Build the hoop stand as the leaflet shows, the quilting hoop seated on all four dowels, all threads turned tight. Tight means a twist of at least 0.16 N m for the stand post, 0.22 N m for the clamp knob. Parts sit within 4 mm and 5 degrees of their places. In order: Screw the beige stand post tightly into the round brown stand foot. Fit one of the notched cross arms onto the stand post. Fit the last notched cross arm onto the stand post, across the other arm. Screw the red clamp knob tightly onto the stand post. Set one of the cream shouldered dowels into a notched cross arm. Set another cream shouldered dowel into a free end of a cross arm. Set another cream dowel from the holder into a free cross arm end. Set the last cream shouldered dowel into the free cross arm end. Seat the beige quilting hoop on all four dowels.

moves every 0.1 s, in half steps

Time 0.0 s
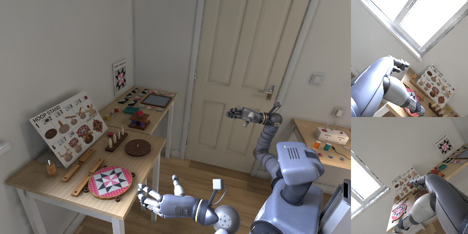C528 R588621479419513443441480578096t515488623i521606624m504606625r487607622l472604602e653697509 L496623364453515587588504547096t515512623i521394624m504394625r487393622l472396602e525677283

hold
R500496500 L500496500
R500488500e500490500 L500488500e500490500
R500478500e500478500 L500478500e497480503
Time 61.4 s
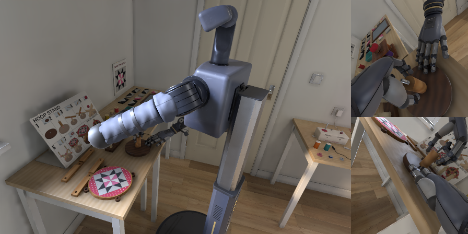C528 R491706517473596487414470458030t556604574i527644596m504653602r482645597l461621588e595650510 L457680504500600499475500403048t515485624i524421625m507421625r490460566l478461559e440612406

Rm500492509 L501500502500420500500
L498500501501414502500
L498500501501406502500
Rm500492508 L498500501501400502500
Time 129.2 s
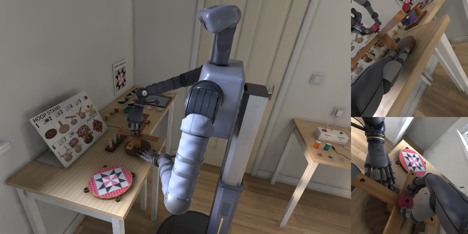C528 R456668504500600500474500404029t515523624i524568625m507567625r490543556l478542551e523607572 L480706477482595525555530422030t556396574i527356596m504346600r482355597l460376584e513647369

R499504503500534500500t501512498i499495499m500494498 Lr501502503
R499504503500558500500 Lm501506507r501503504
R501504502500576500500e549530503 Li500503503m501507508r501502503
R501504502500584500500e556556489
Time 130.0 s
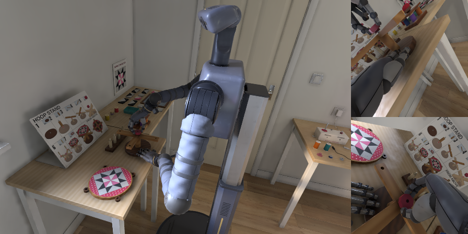C528 R457668504500600500402500480030t515523625i524568625m507567625r490543556l478542551e536620569 L480706477482595525555530422030t556396574i527357597m504346601r482355597l460376584e513647369

R499504503501594502500 Lm500507508r500502502
R499504503500594500500
R499504503500594500500 Lm501508508
R499504503502588499500 Lm501507508
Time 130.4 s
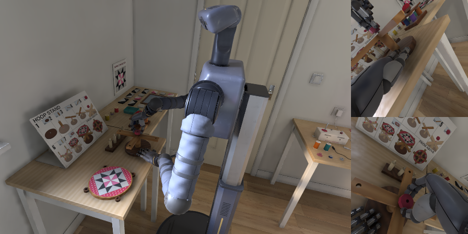C528 R457668505500600499411500545030t514523625i524567625m507567625r490543556l478542551e535634554 L480706477482595525555530422030t556396574i527357597m504346601r482356598l460376584e513647369

R499504503502574499500 Lm501508508r501502503
R499504503502552499500
R499504503502526499500t503512497i499496499m499494498e488508477 Lr500502502
R499504503500510500500
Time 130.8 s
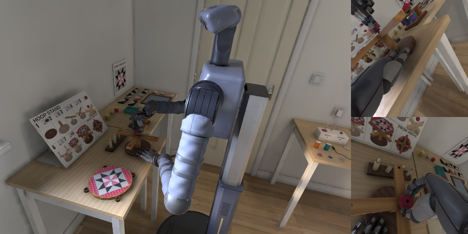C528 R457668505500600500428500570030t515522624i523567625m506567625r490543556l478542551e531640543 L480706477482595525555530422030t556396574i527357597m504346601r483356598l460376584e513647369

Lm501508509
hold
R498502501502502499500t501507499i500498500m500497499
R500500500502508499500t500501500i500499500m500499500 Lm501508508
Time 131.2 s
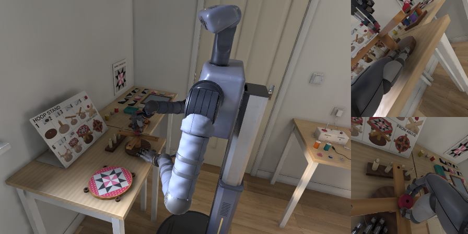C528 R457668505500600500429500571030t515522624i523568625m506566624r490543556l478542551e530640542 L480706477482595525555531422030t556396574i527357597m504346602r482356598l460376584e513647369

R500500500500508500500t500499500i500501500m500501500 Lm501507508r500502502
R499500498500498500500t500497500i500503500m500503500 Lm501508508
R500500500500482500500t500496500i500504500m500504500 Lr500502503
R500500500500462500500t500493500i500508500m500509500r500499502l500499501 Lm501509508r500501502
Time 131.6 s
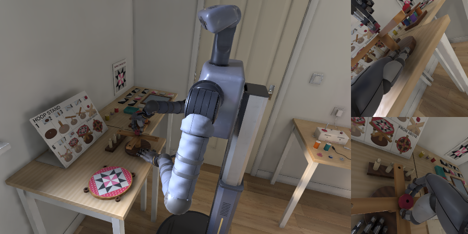C528 R457668504500600500425500567038t515518624i523571625m506570625r490543556l478542551e531639543 L480706477482595525555531422030t556396574i527357597m504346601r482356598l460376584e513647369

R500502500500440500500i500509500m500511500r500498504l500498504 Li500501502
R498502501500416500500m500508500r500497505l501497504e527452587
R498500501500400500500r500499506l501499505 Lm500509509
R500498500498396501500 Li500504504r500501501
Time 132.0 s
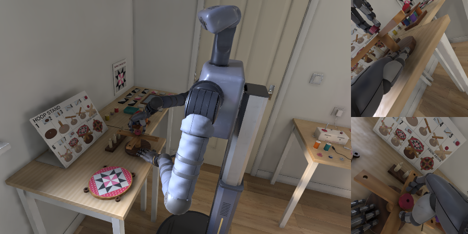C528 R457668504500600501400500510051t515514624i523579625m506580625r490541562l479539556e535631558 L480706477482595525555531422030t556396574i527356597m504347601r482355598l460376584e513647369

R499498498497396499500r500501503l500500503
R500500500497398499500r500500502
R497500499498400501500r500500502l500500502e477418553 Li500501500r501501501
R499500498498406501500e455406546 Lm501509509
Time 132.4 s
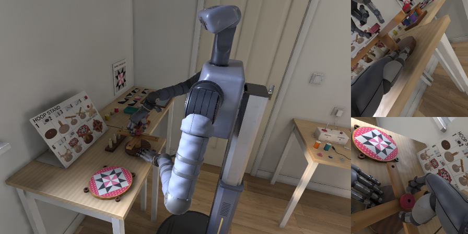C528 R457668504500600501420501440052t515513624i523579625m506580625r490541565l478539559e535615572 L480706477482595525555531422029t556396574i527357597m504347601r482355598l460376584e513647369

R498498501498412501500r500499501l501500501e440404533 Lm501509510
R498498505497416499500r500499501
R495498504497418499500 Li500500501r500501501
R497500499499416498500
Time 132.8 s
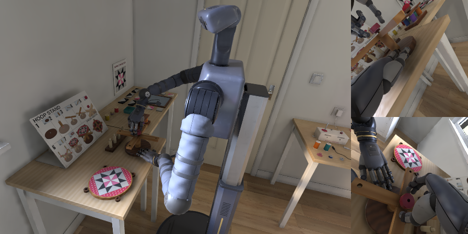C528 R457668504500600500469500405052t515513624i523579625m506580625r490540566l479539560e524602575 L480706477482595525555531422030t556396574i527356596m504346602r483355598l460376584e513647369

R499500498500406500500 Li500502502
R500500500500398500500 Li500502502
R498498501498394501500e424500450 Lm501510510
R498500501500394500500
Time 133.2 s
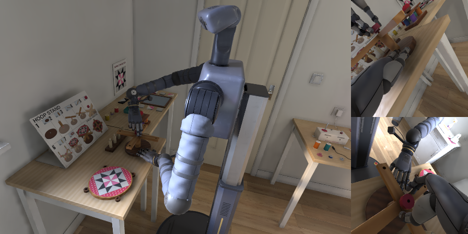C528 R457668504500600499541500409052t515513624i523579625m506580625r490540566l479539560e511603567 L480706477482595525555531422030t556396574i527357597m504346602r482355598l460376584e513647369

R500500500500394500500
R500500500502396499500 Li500501501
R499500503503396501500e433482437 Lm501510510
R499502503503402501500t500505500i500495500m500496500
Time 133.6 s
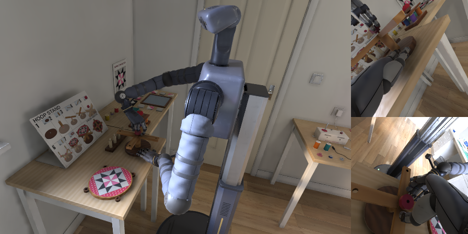C528 R457668504500600499589500454052t515513624i523579625m506580625r490540566l479539560e496601554 L480706477482595525555531422029t556396574i527357597m504346602r482355598l460376584e513647369

R499500503502420499500
R501500502502442499500t500505500i500495500m500496500
R499500503503464501500t500504500i500495500m500496500 Lr500500501
R498502501502482499500t500504500i500495500m500496500
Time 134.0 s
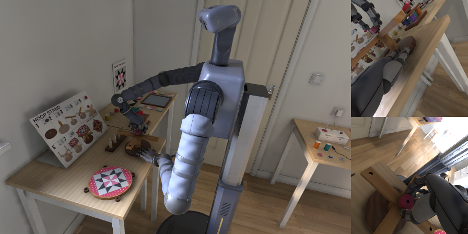C528 R457668504500600500600500499039t515519624i523572625m506574625r490540566l479539560e490599548 L480706477482595525555531422029t556396574i527357597m504346602r482355598l460376584e513647369

R498502501500496500500t500504500i500495500m500496500 Li500501502r500501500
R500502500500504500500t500504500i500495500m500496500 Lr500500499
R500500500500508500500t500504500i500495500m500496500 Li500501501r500500499
R500500500500516500500t500499500i501500500m500496501 Li500499500
